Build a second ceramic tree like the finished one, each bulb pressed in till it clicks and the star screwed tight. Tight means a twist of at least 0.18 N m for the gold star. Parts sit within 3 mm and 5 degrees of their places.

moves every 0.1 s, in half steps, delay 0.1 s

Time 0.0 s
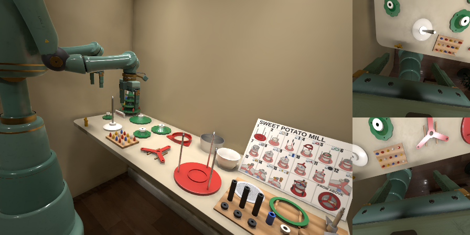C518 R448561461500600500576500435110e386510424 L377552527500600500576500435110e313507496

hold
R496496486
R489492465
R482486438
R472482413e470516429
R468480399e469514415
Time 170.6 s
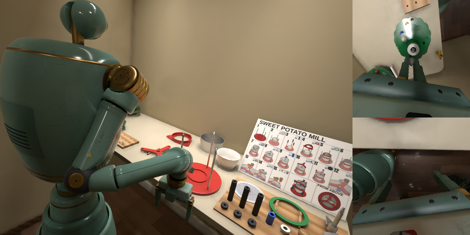C518 R514629368500600500591500458110e444587353 L397571540501600499406501465012e330527516

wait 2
L502510500
L502518500
L502520500
L500514500
L500510500
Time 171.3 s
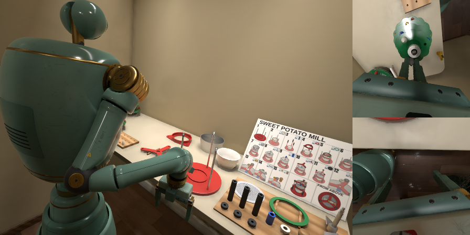C518 R514629368500600500591500458110e444587353 L398574540501600499406500465012e331528516

L500508500
L500506500
hold
hold
hold
L500512500
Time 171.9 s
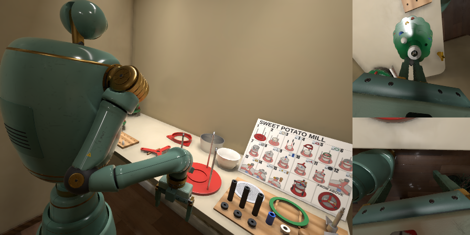C518 R514629368500600500591500458110e444587353 L398576540501600499406501465012e331529516

L500520500
L500518498
hold
hold
L500504500
L500500500498500500515
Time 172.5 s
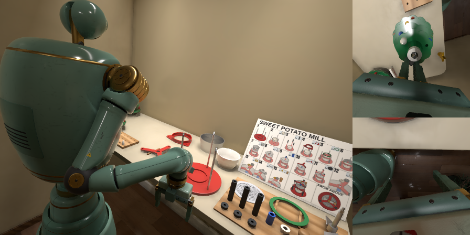C518 R514629368500600500591500458110e444587353 L398577540501600500406501465012e331530515

L500498500500500500509
hold
hold
hold
hold
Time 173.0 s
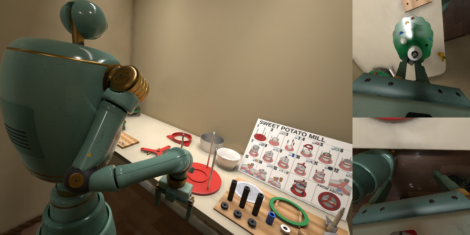C518 R514629368500600500591500458110e444587353 L398577540501600500406501465021e331530515

L500478500
L500456498500498500500
L505442489500494500500
L511442476498488500500
L520460455498480500500
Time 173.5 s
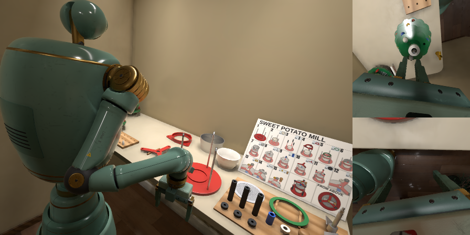C518 R514629368500600500591500458110e444587353 L398568539501600500408501462021e331526516

L527486434500474500500
L534516419500470502500
L537536412498468500500
L539554412498468500500
L537564416500468500503
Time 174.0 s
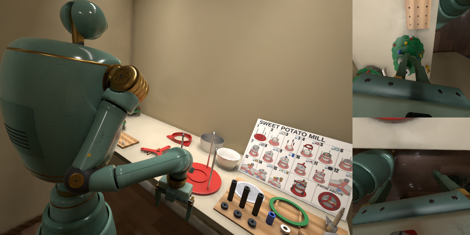C518 R514629368500600500591500458110e444587353 L407570520501600499420500440021e334521517

L539568418500468500500e544536510
L540570422498470498500
L542570424498470498500
L545570425500470500500
L547568427500470500500
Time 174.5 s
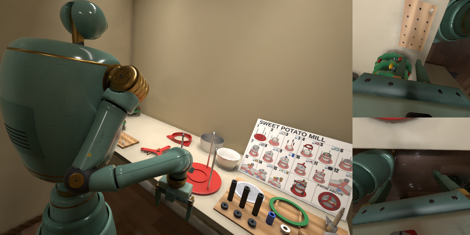C518 R514629368500600500591500458110e444587353 L417588499500600499441499420024e347530519

L549568429500470498500
L553566428500470498500
L555562426498472498500
L553554430500474498500
L550546437500476500500
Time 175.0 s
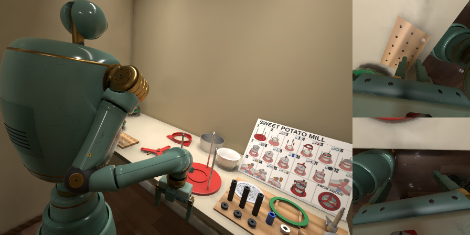C518 R514629368500600499591500458110e444587353 L431606480500600499464499407024e368540518

L538534453500482500500e553534477
L526522466500488498500
L512510484500494498500
L503504496
hold
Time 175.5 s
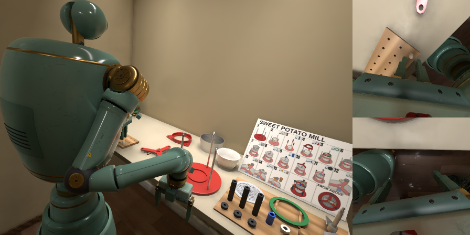C518 R514629368500600500591500458110e444587353 L438613471500600500476499403024e381547513

hold
L500498500
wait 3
L500522500
L500544500
L500544500
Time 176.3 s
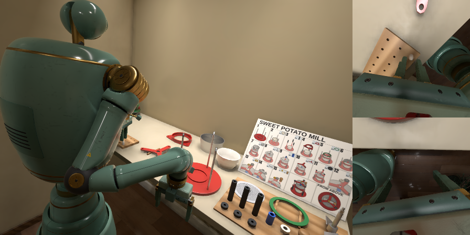C518 R514629368500600500591500458110e444587353 L438616471500600499476499403024e380549512

L500528502
L500514500
hold
hold
L500498500500498500476
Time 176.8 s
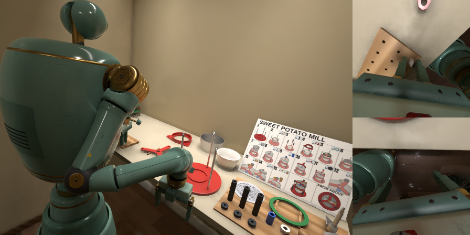C518 R514629368500600500591500458110e444587353 L438622471500600499476499403024e380553510

hold
hold
hold
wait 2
L498480500
L496458503500496500500
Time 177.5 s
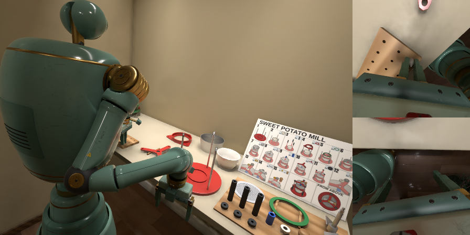C518 R514629368500600500591500458110e444587353 L438621471500600499476499403013e380553510

L489436512500486500500
L479424525500476500500
L465422539500468500500
L454426549498464502500
L447432556498464502500
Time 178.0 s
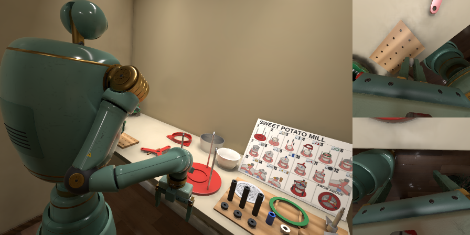C518 R514629368500600500591500458110e444587353 L433603477501600500495500400013e375540516

L445436560500466502500e420446519
L442440562500464502500e415454511
L440444565500464502500
L441450568500464502500
L441452570500464500500
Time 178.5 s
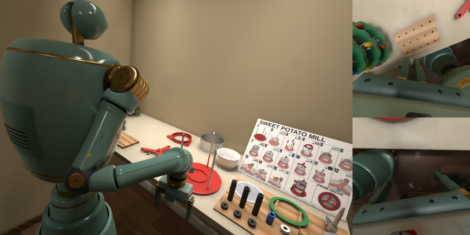C518 R514629368500600500591500458110e444587353 L418587493501600499527499404013e354526520

L443456572498464500500
L445460574498464502500
L446464578500464502500
L448466582500464502500
L454468577500468502500
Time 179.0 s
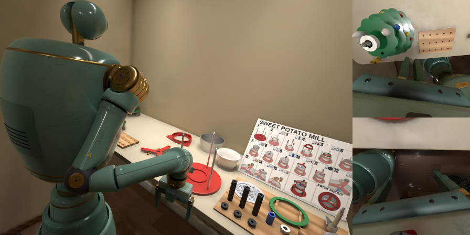C518 R514629368500600500591500458110e444587353 L404576513501600499557498418013e333518517

L461472568500474500500
L470480550502482500500
L480486533502488500500
L490492515
L499496504500498502500
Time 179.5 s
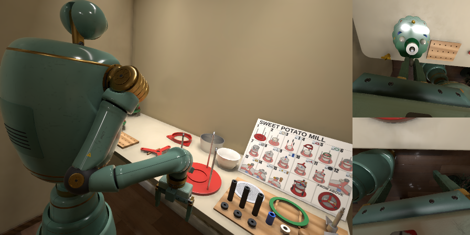C518 R514629368500600500591500458110e444587353 L396571527502600499571498430013e325515513

hold
hold
hold
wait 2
L500510500
L500520500
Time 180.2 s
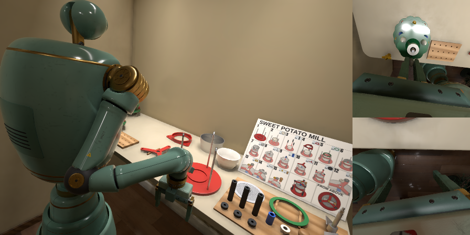C518 R514629368500600500591500458110e444587353 L396571527501600499571499430013e325515513

L500522500
L502514500
L502510500
L500510500
hold
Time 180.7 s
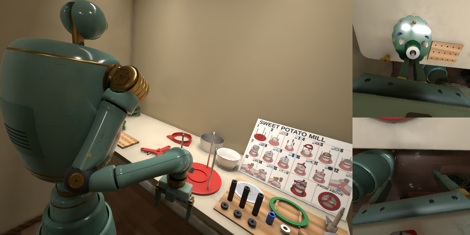C518 R514629368500600500591500458110e444587353 L396575527501600499571499430013e326517514

hold
hold
L500512500
L500520498
L500518498
hold
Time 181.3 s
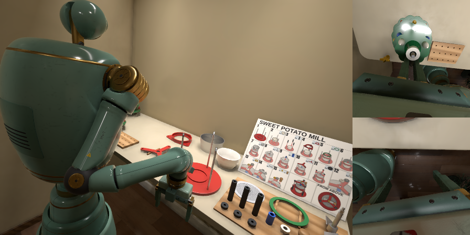C518 R514629368500600500591500458110e444587353 L396577527501600499571499430013e326518514

hold
L498504500
L498500500498500500515
L500500500500500500508
hold
hold
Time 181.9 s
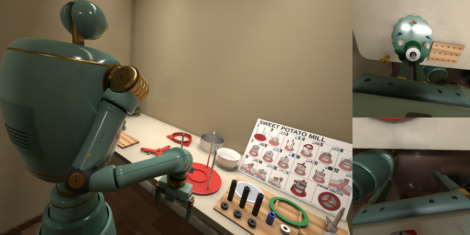C518 R514629368500600500591500458110e444587353 L396577527501600499571499430013e325518514

hold
hold
hold
hold
L500478498
L498458498
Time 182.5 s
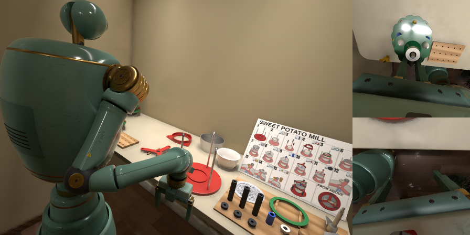C518 R514629368500600500591500458110e444587353 L396577527501600499571499430021e326518514

L496450501500510500500
L492456501500522500500
L486470502500532500500
L478488501500536500503
L474504499500536500500
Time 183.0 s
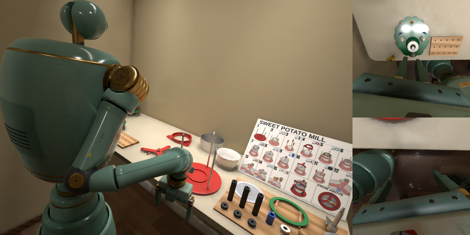C518 R514629368500600500591500458110e444587353 L394567527501600499558499419021e324514513

L470516500500536500503
L468524500500538500500
L466528503500538500503
L466534501500536502500
L466538501500536502504
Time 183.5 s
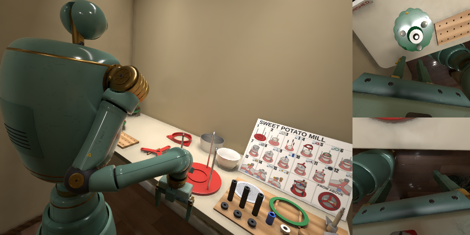C518 R514629368500600500591500458110e444587353 L386572528501600499527499404030e317519509

L464540501500536500500
L462542501500538500504
L462544501500538500500
L462544501500536500503
L462546501500536500500
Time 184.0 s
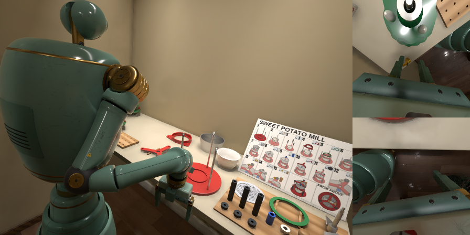C518 R514629368500600500591500458110e444587353 L376584528501600499494499400041e309525504

L462546501502536500503
L460546501502536500500
L460546501500538500500
L458546502500538500500
L458546502500536500500
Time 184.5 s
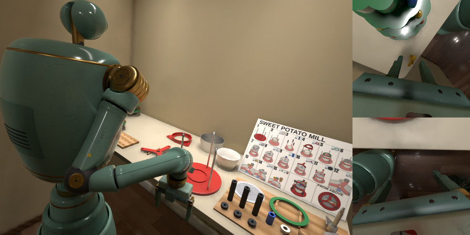C518 R514629368500600500591500458110e444587353 L365596528501600499460499408044e302529498

L458544502500534500500
L462540501500530500500
L470530500502522500500
L478520501502516500500
L488508500
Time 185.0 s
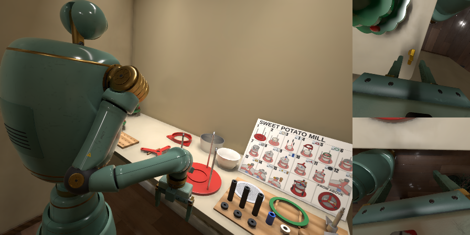C518 R514629368500600500591500458110e444587353 L356606529501600499438500422044e298531493

L496502501
hold
hold
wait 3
L502516500500502500500
L502534500
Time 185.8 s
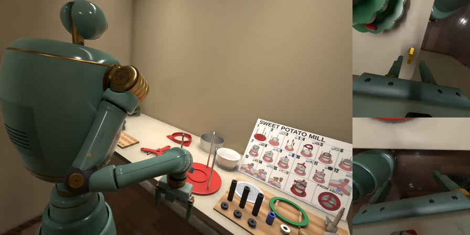C518 R514629368500600500591500458110e444587353 L355607529501600500436500423044e297531492

L502546500
L500548500
L500542500
L500530500
L500516498
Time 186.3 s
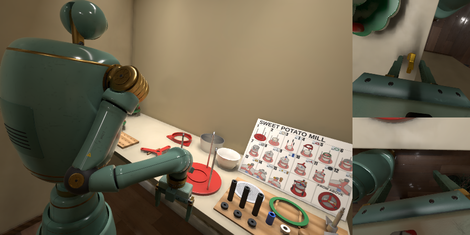C518 R514629368500600500591500458110e444587353 L355619529500600499436500424044e299534494

hold
hold
L502498502500502500460
L502498502500502500460
L500498500500500500468
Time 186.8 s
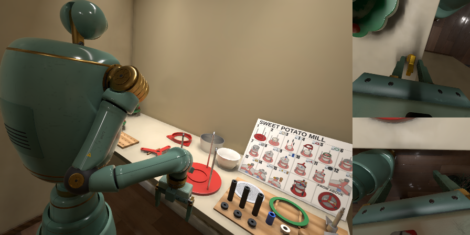C518 R514629368500600500591500458110e444587353 L355620529500600500435500424017e300535494

hold
hold
hold
L500478500500496500500
L502456500500492500500
L510436501500480500500
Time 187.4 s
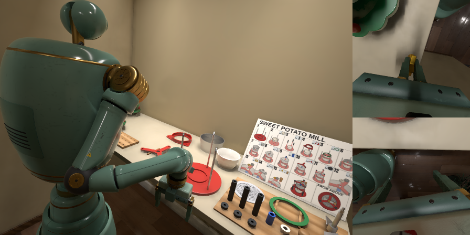C518 R514629368500600500591500458110e444587353 L355619529500600500436500423011e299535494

L519428504500470500500
L529424504498464500500
L535426505498462500500
L541428507498462500500
L543430506500462500500
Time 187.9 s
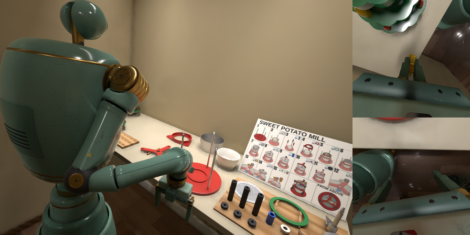C518 R514629368500600500591500458110e444587353 L361600530501600500458500409011e300530495

L547432506500462500500e526480529
L547432506500462500500
L547434508498462500500
L549436508498462500500
L549438508500462500500
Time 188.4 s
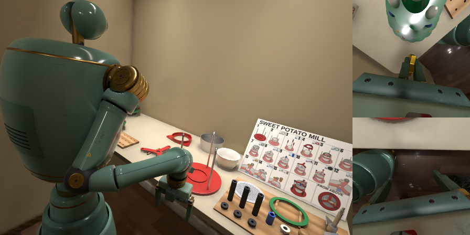C518 R514629368500600500591500458110e444587353 L373582532501600499492500400011e307526502

L549438508500462500500
L549440508500462500500
L549442508500460500500
L547446506500460500500
L547450506500462500500
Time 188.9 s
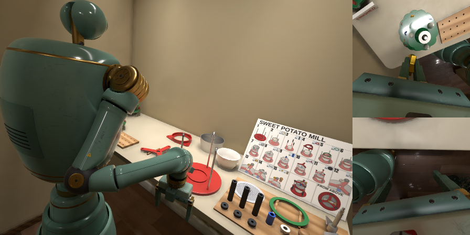C518 R514629368500600500591500458110e444587353 L386566534501600499527499404011e318518510

L545454506500464498500
L543460506500464498500
L541468507500462500500
L537478505500462500500
L531494504500464500500
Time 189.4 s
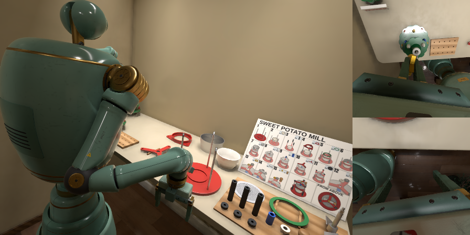C518 R514629368500600500591500458110e444587353 L398555536501600499559499419011e329509514

L523508503500468500500
L514516502502476498500
L506518499502484498500
L500512500
L500504500500498500500
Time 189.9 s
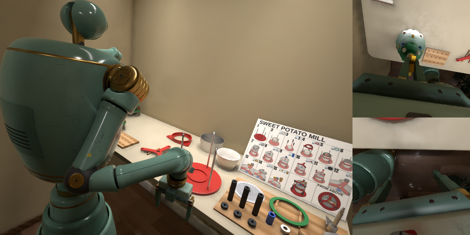C518 R514629368500600500591500458110e444587353 L403557536502600500577499437011e334507515

hold
hold
hold
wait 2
L492506489
L487512482
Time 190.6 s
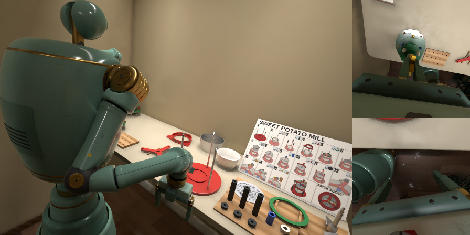C518 R514629368500600500591500458110e444587353 L403558536502600500578499437011e334508516

L487512482
L492510489
L497510494
L500510498
L500512500
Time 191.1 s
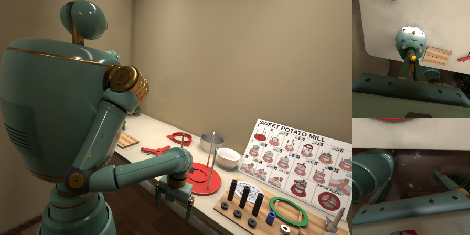C518 R514629368500600500591500458110e444587353 L401561533502600500578499437011e331509515

L500514500
L500510500
hold
hold
L500502498500528500500
L500502498502558500500
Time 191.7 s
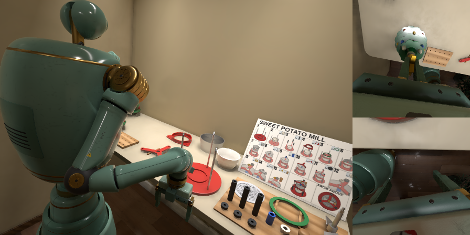C518 R514629368500600500591500458110e444587353 L401563533501600500578499437011e331510515

L500502498502586500500
L500502498502604500500
L500502498502612500500
L500502498502614500500
L500502498502614500500
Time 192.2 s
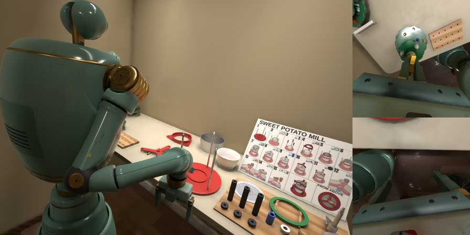C518 R514629368500600500591500458110e444587353 L401563533501600500512499401011e331515516

L500502498502616500500
L500502498502616500500
L500502498504616499500
L500502498504614497500
L500502498504614497500
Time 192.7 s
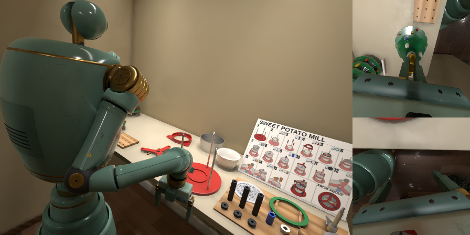C518 R514629368500600500591500458110e444587353 L401563533501600499420500440011e332522516

L500502498504616497500e506540499
L500502500504614497500
L500502500504614497500
L500502500504612497500e502524498
L500502500504596497500e498510498
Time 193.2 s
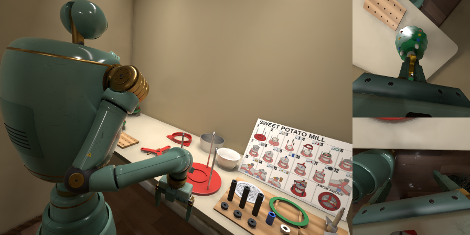C518 R514629368500600500591500458110e444587353 L401563533500600499408501538012e334530517

L500502500504568497540
L500502500502508498540
L502500500500448498540
L500498498500408498520
L500498498500394498500
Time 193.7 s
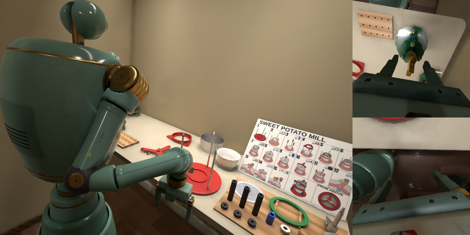C518 R514629368500600500591500458110e444587353 L401564533501600499423501564069e334530516

L500498500500388498500
L502498500498386498500
L502498500498386500500
L500498500498388500500
L500500500500388500500
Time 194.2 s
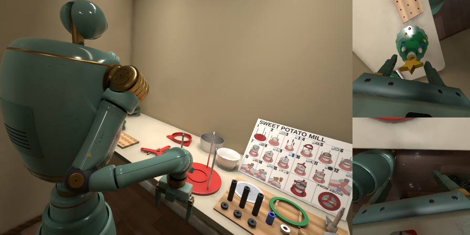C518 R514629368500600500591500458110e444587353 L401563533502600500405502468072e332522516

L500500500500388500500
L500498500498386498500
L500498500498386498484
L498500500498386498500
L498500500498388500476
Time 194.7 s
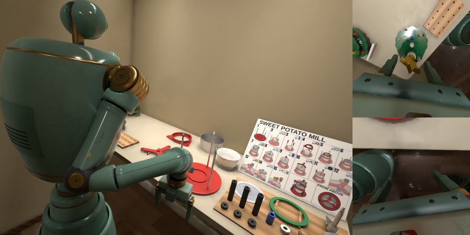C518 R514629368500600500591500458110e444587353 L401563533502600500480500402056e331514515

L498498500498396500500
L500498500500414500500
L500498500500448500500
hold
hold
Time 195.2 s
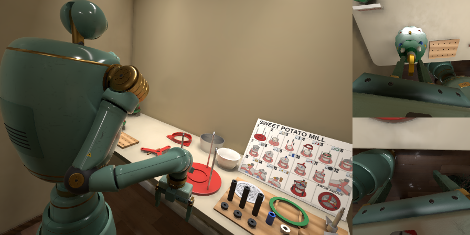C518 R514629368500600500591500458110e444587353 L401563533501600500557499418032e331508515

hold
L500500498500536500468
L500500498500572500500
L500500500502598500500
L502502498502608500500
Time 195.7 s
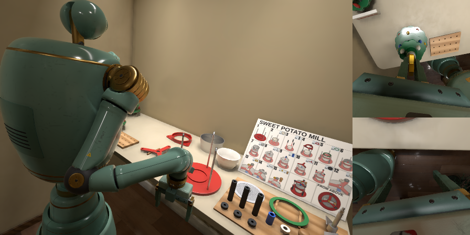C518 R514629368500600500591500458110e444587353 L401563533502600500536499407012e331510515

L502500498502614500500
L502500498502614500500
L502500498502614500500
L500500498504614499500
L500500498504614499500e500538502
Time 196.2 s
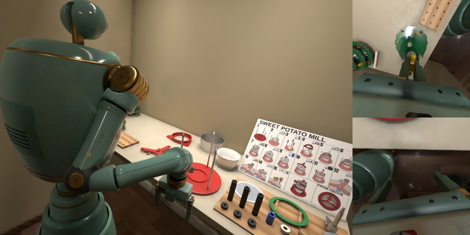C518 R514629368500600500591500458110e444587353 L401563533502600499440500420012e331517516

L500500498504616499500
L500500498504614499500
L500500498504614499500
L500500498504614497500
L500500498504614497500
